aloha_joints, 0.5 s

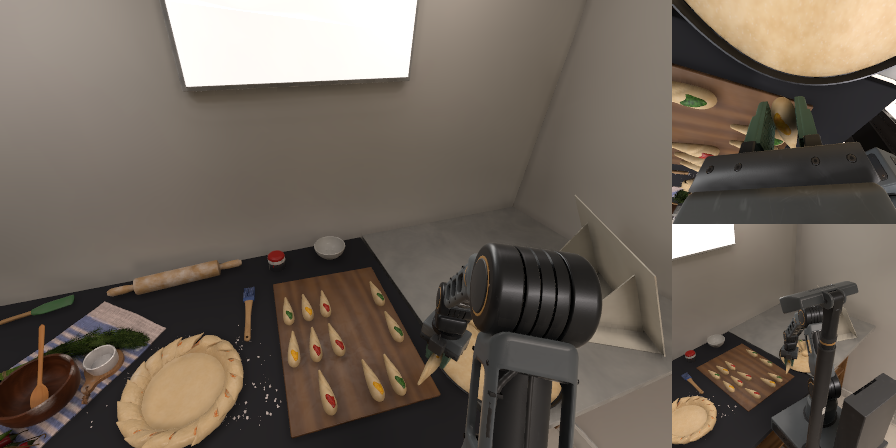R joints 19 30 114 1 37 30, 453 -133 69, -1 1 -100, -77 -64 0, 27. Torso joints 590. Base. Camera 29 159 739, 84 -8 -54, -9 -100 0
[0.332, 0.526, 1.983, 0.018, 0.643, 0.524, 0.29, 0.590, 0.000, 0.000, 0.000]

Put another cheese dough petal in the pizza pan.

[0.618, 0.703, 1.668, 0.001, 0.780, 0.735, 0.27, 0.590, 0.000, 0.000, 0.000]
